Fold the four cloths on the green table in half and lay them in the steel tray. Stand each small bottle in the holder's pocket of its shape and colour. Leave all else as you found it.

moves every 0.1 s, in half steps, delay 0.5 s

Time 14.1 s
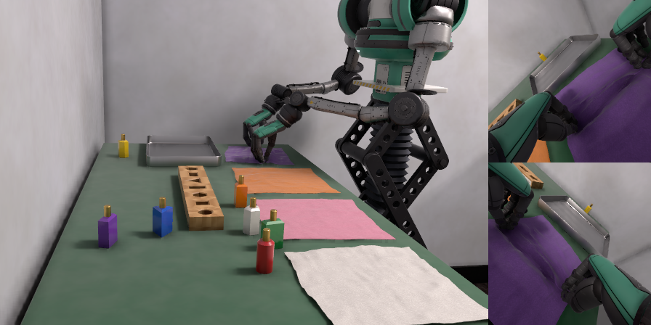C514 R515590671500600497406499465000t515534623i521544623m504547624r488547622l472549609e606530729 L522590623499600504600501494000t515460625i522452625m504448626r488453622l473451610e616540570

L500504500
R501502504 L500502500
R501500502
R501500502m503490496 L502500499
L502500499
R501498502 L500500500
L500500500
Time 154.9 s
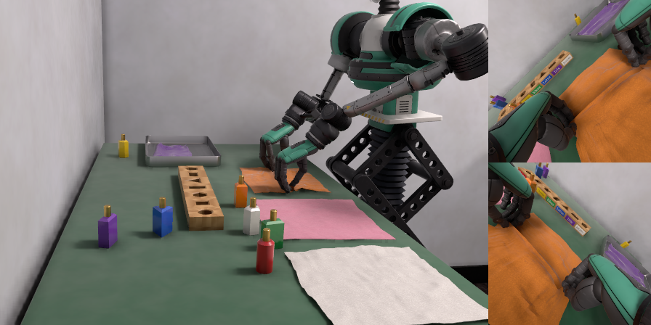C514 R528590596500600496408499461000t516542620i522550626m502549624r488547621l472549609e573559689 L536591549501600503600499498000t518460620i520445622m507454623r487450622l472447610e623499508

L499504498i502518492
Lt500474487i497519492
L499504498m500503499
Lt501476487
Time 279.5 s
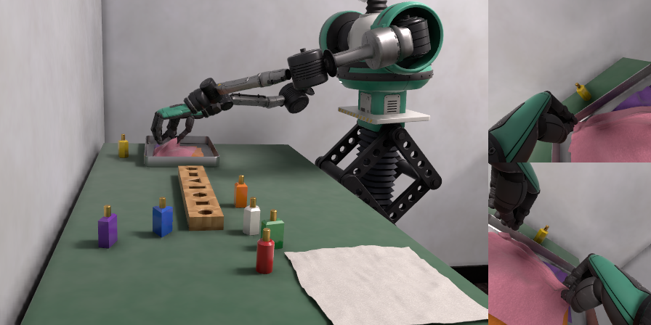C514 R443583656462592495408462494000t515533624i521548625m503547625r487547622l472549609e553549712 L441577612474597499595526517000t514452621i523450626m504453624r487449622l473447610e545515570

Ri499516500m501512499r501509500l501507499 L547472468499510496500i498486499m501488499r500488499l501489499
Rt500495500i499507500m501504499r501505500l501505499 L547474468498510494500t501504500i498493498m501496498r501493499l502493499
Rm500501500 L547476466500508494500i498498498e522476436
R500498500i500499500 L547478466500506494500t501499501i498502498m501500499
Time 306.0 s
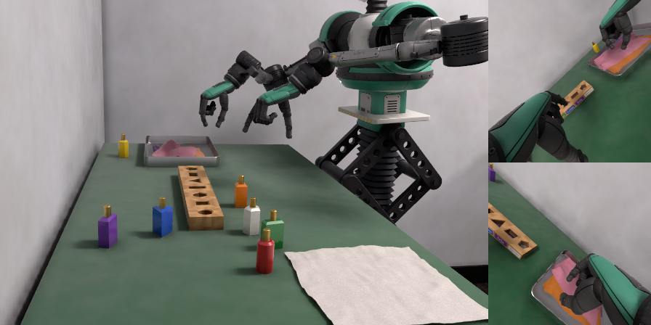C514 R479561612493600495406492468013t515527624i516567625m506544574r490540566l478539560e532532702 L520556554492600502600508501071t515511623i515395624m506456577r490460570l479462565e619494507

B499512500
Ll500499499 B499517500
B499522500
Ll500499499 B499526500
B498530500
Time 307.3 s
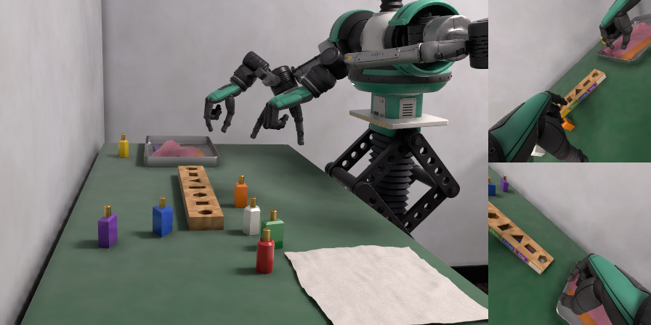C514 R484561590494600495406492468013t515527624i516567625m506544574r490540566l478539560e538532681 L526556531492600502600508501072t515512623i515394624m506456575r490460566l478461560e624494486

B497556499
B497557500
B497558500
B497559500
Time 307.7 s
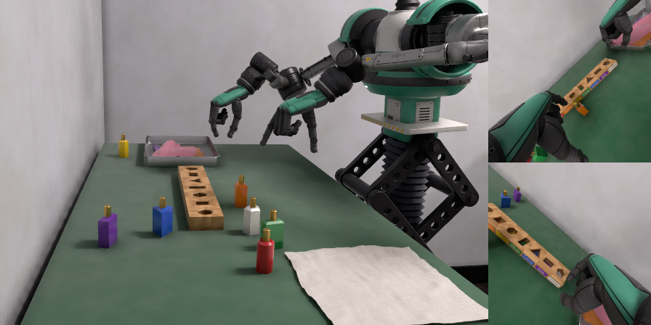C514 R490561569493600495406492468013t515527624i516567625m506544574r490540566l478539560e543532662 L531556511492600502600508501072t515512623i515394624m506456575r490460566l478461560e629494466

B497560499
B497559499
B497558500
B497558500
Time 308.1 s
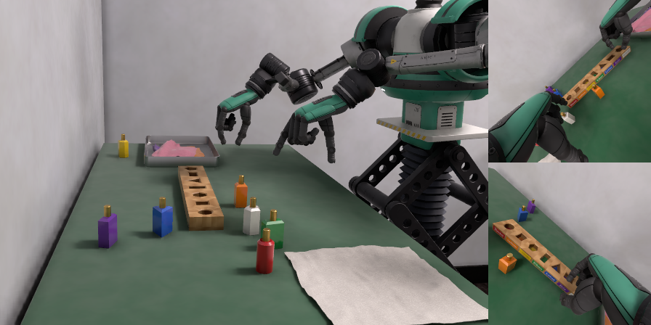C514 R496561546493600495406492468013t515527624i516567625m506544574r490540566l478539560e549532639 L537556487492600502600508501072t515512623i515394624m506456575r490460566l478461560e635494443

B497557500
B497555499
B497553500
B497551500
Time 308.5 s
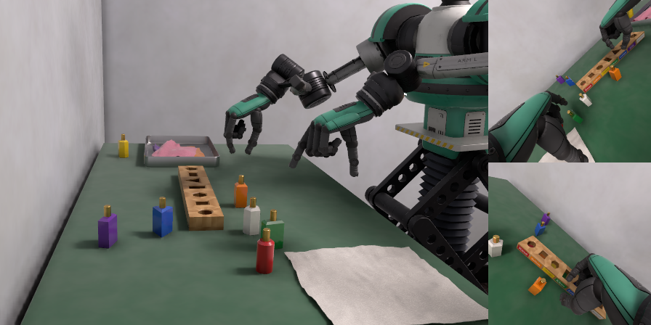C514 R502561521493600495406492468013t515527624i516567625m506544574r490540566l478539560e555532614 L543556462492600502600508501072t515512623i515394624m506456575r490460566l478461560e641494418

B497548500
B497545499
B498542499
B498538500
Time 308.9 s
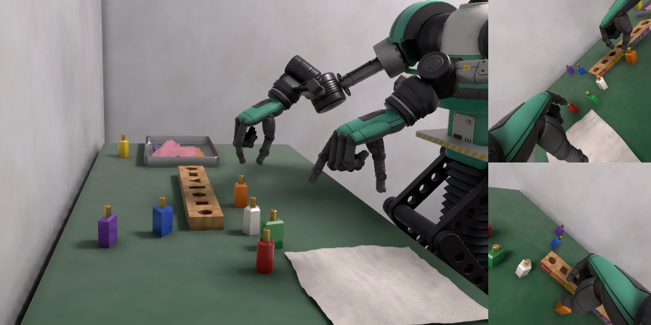C514 R508561497493600495405492468013t515527624i516567625m506544574r490540566l478539560e562532590 L549556439492600502600508501072t515512623i515394624m506456575r490460566l478461560e647494394

B498534500
B498531500
B499527500
B499523500
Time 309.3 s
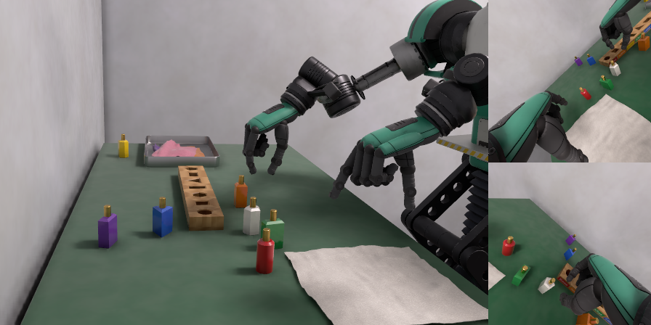C514 R513561478493600495405492468013t515527624i516567625m506544574r490540566l478539560e567532570 L555556419492600502600508500072t515512623i515394624m506456575r490460566l478461560e652494374

B499518500
B499514500
B500509500
hold
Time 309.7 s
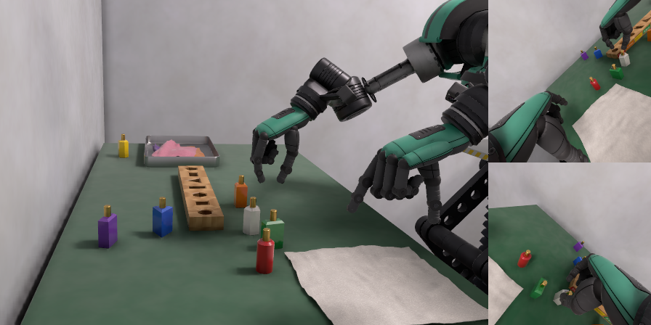C514 R517561464493600495405492468013t515527624i516567625m506544574r490540566l478539560e571532555 L558556405492600502600508500072t515512623i515394624m506456575r490460566l478461560e656494359

hold
hold
hold
hold
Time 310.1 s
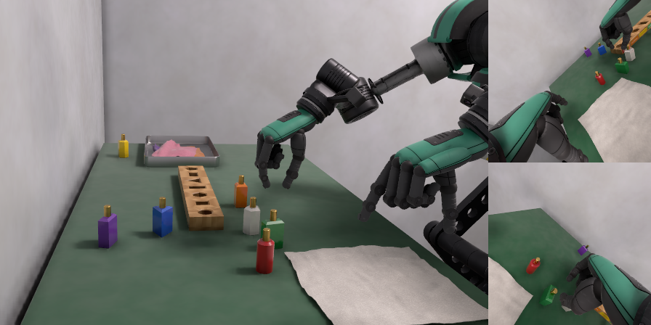C514 R519561457493600496405492468013t515527624i516567625m506544574r490540566l478539560e573532547 L560556398492600502600508500072t515512623i515394624m506456575r490460566l478461560e658494351

hold
hold
hold
hold
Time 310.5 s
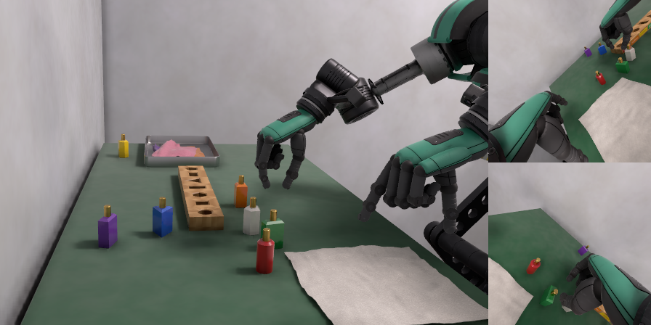C514 R518561457493600495405492468013t515527624i516567625m506544574r490540566l478539560e573532546 L560556398492600502600508500072t515512623i515394624m506456575r490460566l478461560e658494350

hold
hold
hold
hold
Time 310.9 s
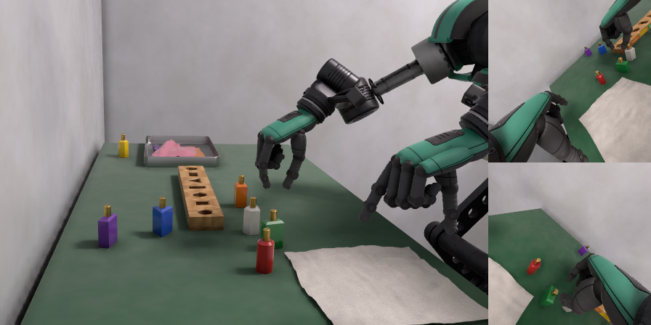C514 R518561456493600495405492468013t515527624i516567625m506544574r490540566l478539560e573532546 L560556398492600502600508500072t515512623i515394624m506456575r490460566l478461560e658494350

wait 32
R510502499t500499500i499501500 L502504501502496499500t500496501i500504501
R524506495499500498500t500493500i499507500 L504510501502492499500t500488502i500513502
R538508493499500496500t500488500i500512500 L505516503503488497500t501483502i500517502
R546510493496500495500t500489500i500511500 L507518504505486496500t500486501i500514501
R550514492496500493500 L507520504505484496500t500489500i500511500
R552514492498498494500 L509522504505484496500t500490500i500509500
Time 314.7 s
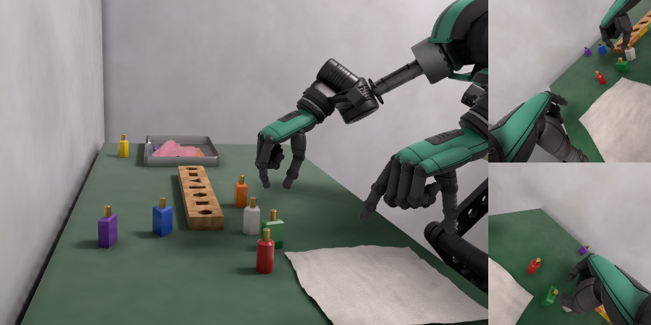C514 R518561456493600495405492468013t515527624i516567625m506544574r490540566l478539560e573532546 L560556398492600502600508500072t515512623i515394624m506456575r490460566l478461560e658494350

R552512492498498494500 L509522504505484496500t500495500i500504500m500500499r500499499
R552512492498500494500 L507522504505484496500t501483498i501516498m500500497r500499498l500500498
R550514492498500494500 L507522504505484495500t500499500i500502500m500501500r500499500l501500500
R549514490496500495500 L507522504505484495500t500497499i500504499m500500501
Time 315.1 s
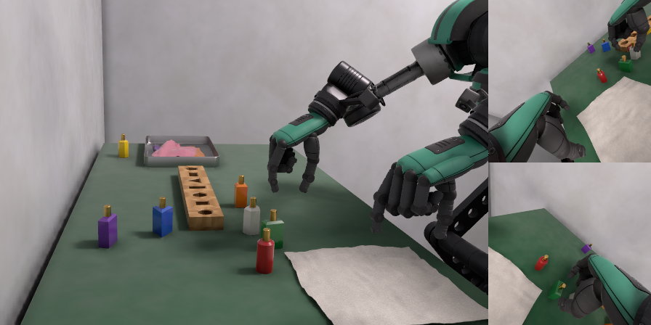C514 R526562455496600494405494469028t515517624i515577625m506544574r490540566l478539560e575534547 L561559398494600504599506509048t515496625i515411626m506456575r490460566l478461560e657495350

R548520493496502495500e511512501 L509526504505488496500t499505500i499494500r500500501l500500501
R544524494499504496500 L507530502503492497500t500502500
R538530495499506498500 L507534502501500498500
R534536496499510498500 L507538504500510500500
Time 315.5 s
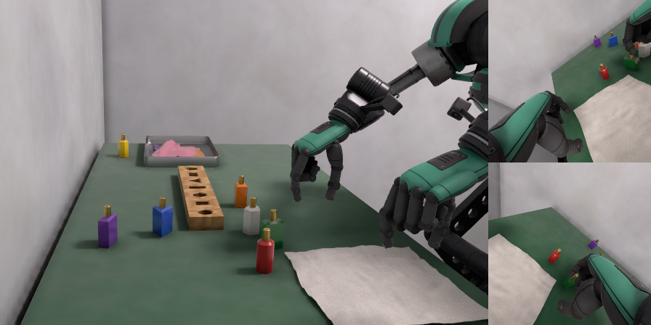C514 R537566453500600492405497468032t515515624i515579625m506544574r490540566l478539560e577538547 L563564399496600507598503521032t515486625i515422626m506456573r490460565l478461559e655496350

R532540497499512498500 L507542504500512500500
R528540496500512500500 L507542502500512500500
R520540498500508500500 L505538503500510500500
R514538498500506500500 L502536501500506500500
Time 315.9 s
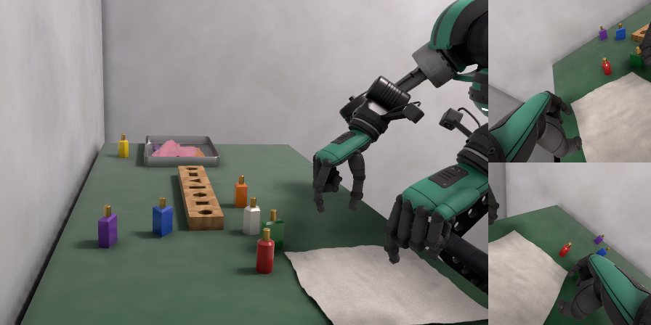C514 R547570452503599490405500470032t515515624i515579625m506544574r490540566l478539560e580541547 L564569400498599510595499530031t515485624i515422625m506456574r490459566l478461560e653497350

R508532500 L501532502
R504528501 L501528502
R501524502 L501524502
R500520500 L502522499
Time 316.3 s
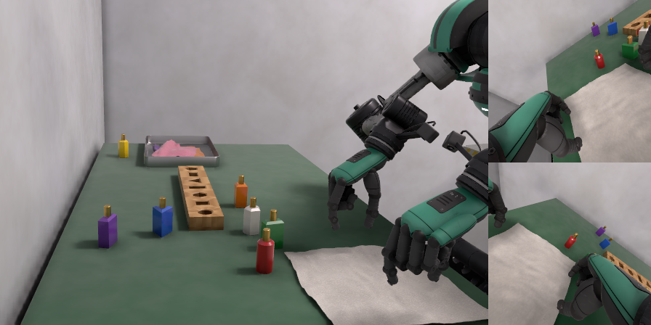C514 R554578451503599490403501477032t515515624i515579625m506544574r490540566l478539560e584545546 L566578401499599510597498523032t515485624i515421625m506456574r490459566l478461560e652499350

R500516500e498498501 L500518500
R500516500 L500516500
R500512500 L500514500
R500508500 L500510500
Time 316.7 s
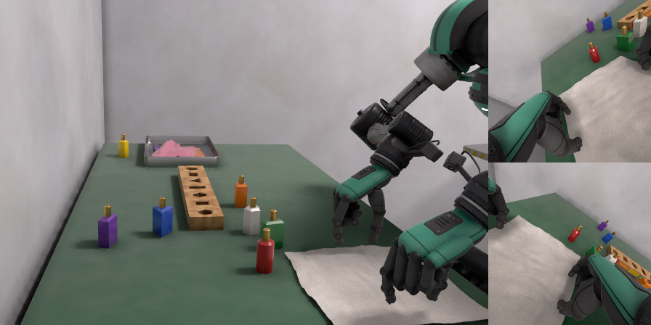C514 R556585451503599490402501480032t515515624i515579625m506544574r490540566l478539560e587548546 L566585401500599510598498520032t515485624i515421625m506456574r490459566l478461560e650501351

R500506500
Li500499501
hold
hold
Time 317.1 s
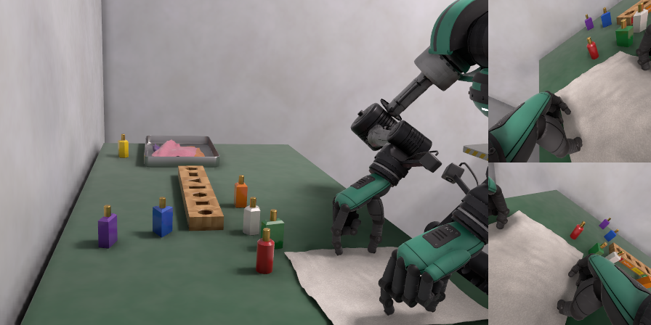C514 R556590450503599490402501480032t515515624i515579625m506544574r490540566l478539560e588548546 L566590401500599510598498520032t515485624i515421625m506456574r490459566l478461560e649503351

L500506500i501499500
Ri500501500
R500506500 Li501498500
hold
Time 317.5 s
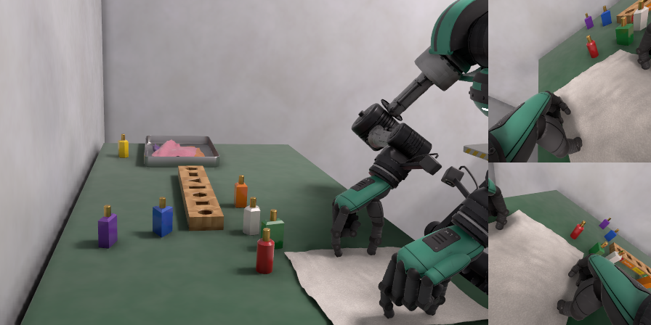C514 R556590450502599489402500480032t515514624i515579625m506544574r490540566l478539560e588548546 L566591401499599510598498520032t515485624i515421625m506456574r490459566l478461560e648503351

hold
Rt500505500i500495500 Lt500495500i500505500
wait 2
Rt500505500i500495500 Lt500495500i500505500
Li500505500
Lt500495500i500505500
Rt500505500i500495500 Lt500495500i500506500
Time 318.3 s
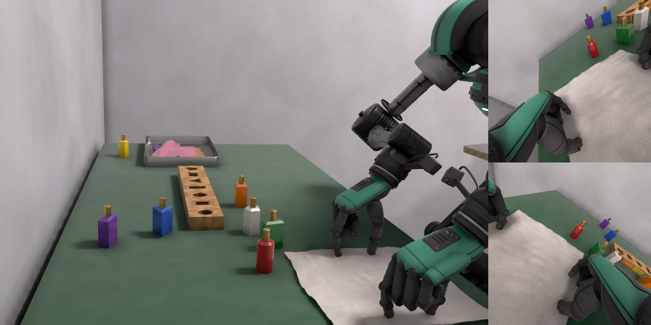C514 R556590450502599489402500480032t515515624i515579625m506544574r490540566l478539560e588548546 L566591401499599510598499521032t515486624i515421625m506456574r490459566l478461560e648504351

Lt500495500i500506500
Rt500505500i500495500 Lt500495500i501507500
Rt500505500i501494500 Lt500495500i501508500
Rt500505500 Lt500494499i501508499
R502508501t500506500i501493500 Li500509499
Rt500506500 Lt500495500i500503499
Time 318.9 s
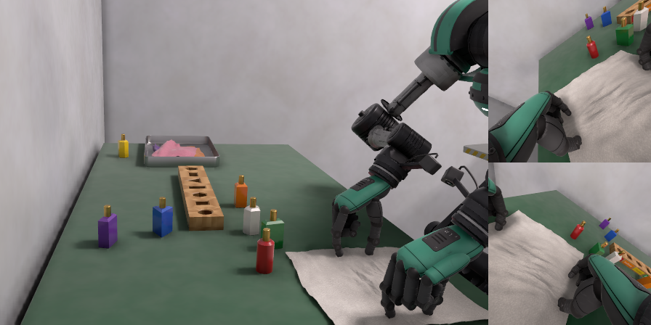C514 R556590450502599489402500480026t515519625i514576625m506544574r490540566l478539560e588548546 L566590401499599510598499520027t515482625i514424626m506456574r490459566l478461560e648504351

Rt500507499i500493499
R500508500502500499500t500508499i500492499 Lt500497500
Rt500503499 Lt500496500
Ri500496500 Lt500496500
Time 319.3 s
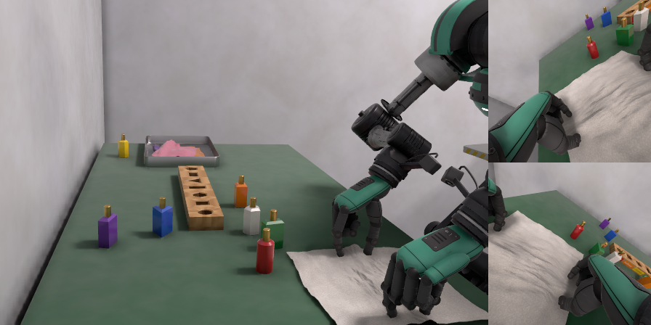C514 R556590450502599489402500480022t515522625i515573626m506544574r490540566l478539560e588548546 L566590401499599510598499520020t515477624i515429626m506456574r490459566l478461560e648504351

Ri500496500 Lt500496500
Rt500501499i500496500 Lt500495500
Rt500501500i500496500 Lt500498500
Ri500495500 Lt501484495i502515496m500500498r500500498l501500498
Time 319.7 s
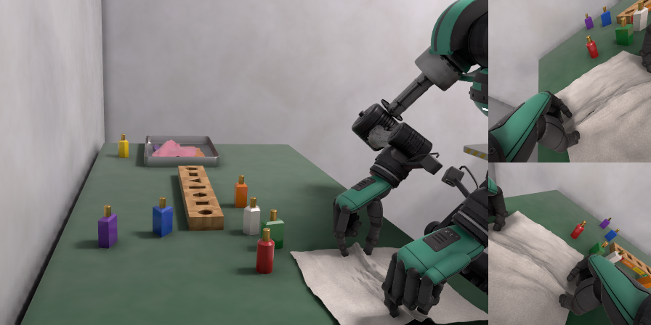C514 R556590450503599490402500480016t515525625i515567625m506544574r490540566l478539560e588548546 L566590401499599510598499520016t515474624i515430625m506456574r490459566l478461560e648504351

Lt503470488i504529490m500500497r500500497
Ri501494500 Lt505462482i506534484m500500497r500500497l501500497
Rt501510498i502491497r500500499 Lt504474487i505523488m500500497r500500497
Rt502525493i504477491m500500497r500500497l501500498 Li505523488m500500497r500500497l501500497
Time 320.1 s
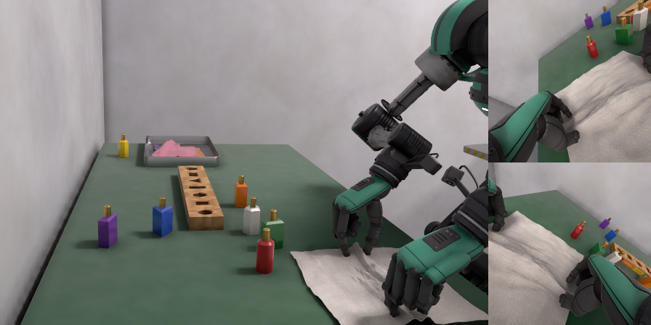C514 R556590450502599490402500480014t515525624i515563625m506544574r490540566l478539560e588548546 L566590401500599511598498520015t515473625i515430625m506456574r490459566l478461560e648503351

Rt504537485i507467482 Lt504474487i505524488m500500497r500500497
Rt504533484i506473483m500500497r500500497l501501497 Lt504473486i505526487m500500497r500500497l500500498
Rm500500497r500500497 Lm500500497r500499497l500500498
Rt504530485m500500497r500500497l501500498 Lt504471485i506528485m500500497l500500498
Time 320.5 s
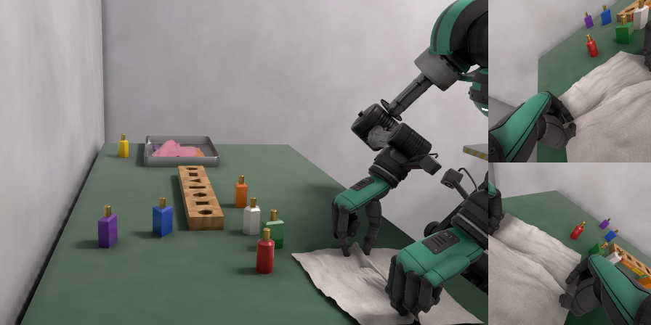C514 R555590450502599490402499480012t515525625i515561626m506544574r490540566l478539560e588548546 L566591401500599510598498520000t516459621i517444622m506456571r490460563l479461557e648504351

Rt505531485i506474484m500500497r500500497l500500498 Lm500500497r500499498l500499498
Ri506473483m500500497r500500497l500500498 Li506529484m500500497r500499498
Rt505531484i506472483m500500497l500500498 Lt504470484m500499498l500499499
Rt504532484i506471483m500500497r500501497l500501498 Lm500499498r499499499l500499499
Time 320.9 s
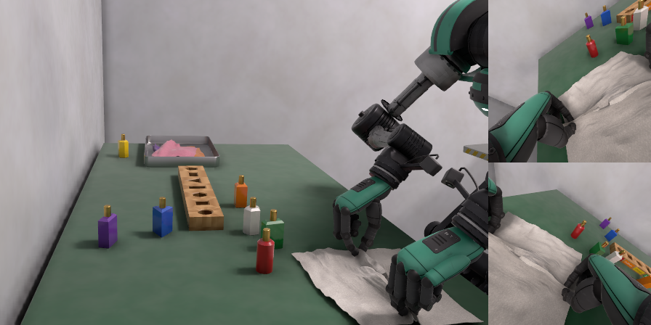C514 R556590450502599490402500480000t515536622i517549622m506544571r490540563l479540557e588548546 L566591401499599510598498520000t516458621i517444623m507456568r490460560l479460554e648504351

Ri506471482m500500497l500501498 Li506530484r499499499
Rt505534483i507471481l500501498 Ll500499499
Ri507470481m500501498r499501499 Lt504469483i506530483r500499499
Rl500501499 Li506530483
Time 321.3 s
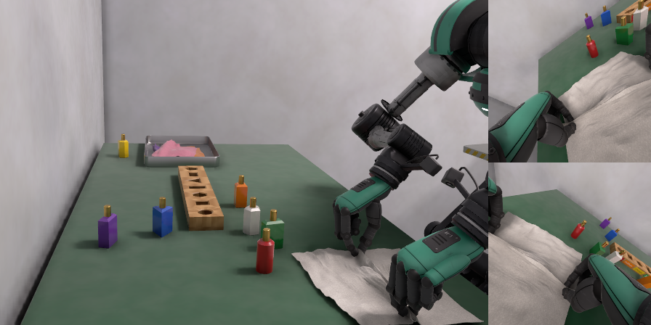C514 R556591450502599490402500480000t515537622i517549622m506544567r490540559l479540554e588548546 L566591401499599510598499520000t516458622i516444623m507456564r490458557l479460552e648504351

R501504502t505535482r500501499
Ri507469480r500501499
Rt505537481
hold
Ri507469480
Rt505538481
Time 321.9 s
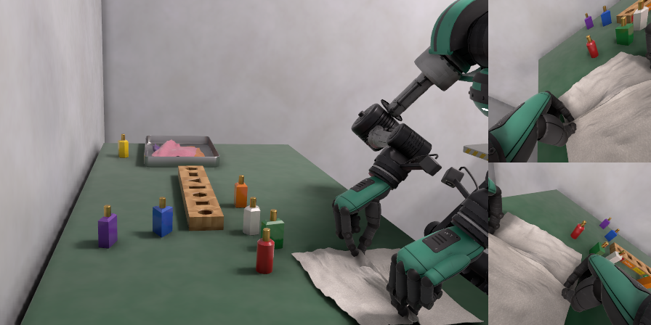C514 R556590450502599490402500480000t515536623i517547623m506545563r490542556l478542551e588548546 L566591401499599510598499520000t516458622i517444624m507455562r490457556l478458551e648504351

Ri507468479
hold
Rt505539480
hold
Ri507467478
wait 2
R502504501t505540479 L500502500
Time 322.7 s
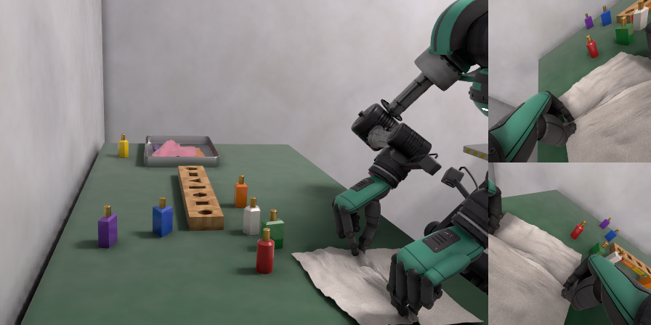C514 R556590450502599490402500480000t515536624i518546624m506545563r490543556l478542551e588548546 L566591401499599510598499520000t516458622i517444624m507455562r490457556l478458551e648504351

R502502501 L500500500
R502500501t505541479i507467477 L499496498
R502496501 L499494498
R500492500 L500492500
R500488500 L500488500
R500484500 L500484500
R500482500 L500482500
R500480500 L501480502
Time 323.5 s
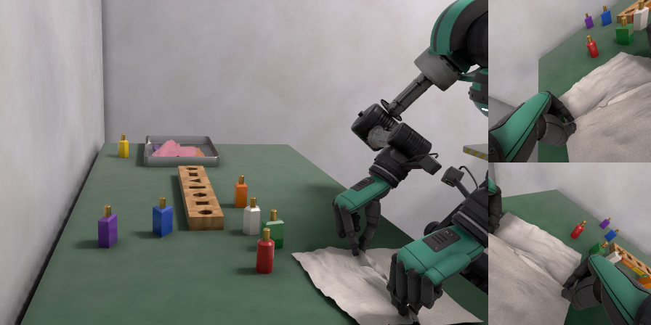C514 R556590450502599490402500480000t515536625i518546624m506545563r490543556l478542551e588548546 L566590401500599510598498520000t516458622i517444624m507455562r490457556l478458551e648503351

R500478500 L501478502
R499476498 L500476500
R501476498 L500476500
R502480499 L500480500
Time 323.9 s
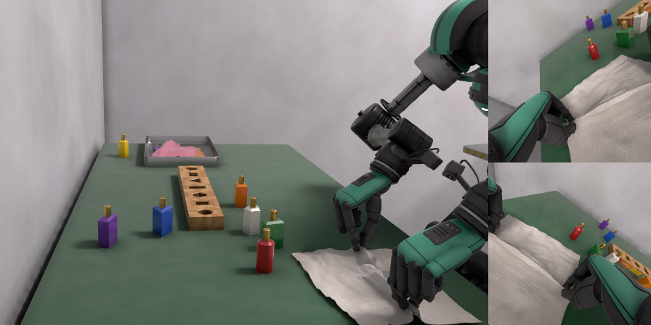C514 R556587451502599490402500480000t515536625i518546624m506545563r490543556l478542551e587548546 L566588401499599510598498520000t516458622i517444624m507455562r490457556l478458551e649503351

R500486500 L500486500
R498492501
hold
hold
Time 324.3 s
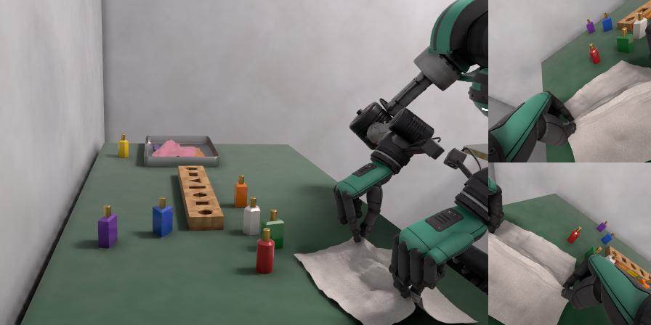C514 R556583450502599490402500480000t515536625i518546624m506545563r490543556l478542551e586547545 L566583401499599510598498520000t516458622i517444624m507455562r490457556l478458551e651501351

hold
L501498502
R501496502 L501494502
R501490502 L500488500
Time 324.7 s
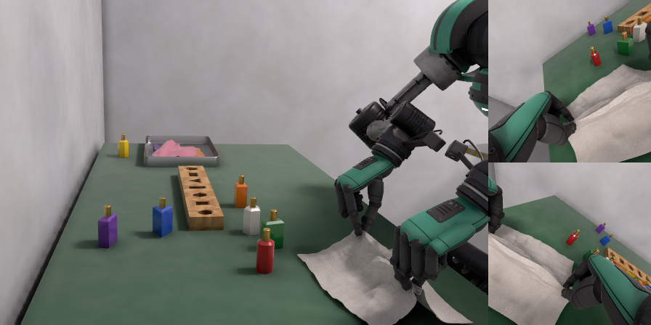C514 R556580450502599490402500480000t515536625i518546624m506545563r490543556l478542551e586547545 L566580401500599510598498520000t516458622i517444624m507455562r490457556l478458551e652500351

R502480499499500502500 L500480500501500502500
R502472499 L500472500499502504500
R502468499501502502500e488490495 L500468500
R501468502501502502500 L500466500499500502500
R501468502499502502500 L498466501499500502500
R501466502 L498466501499502504500i506531482
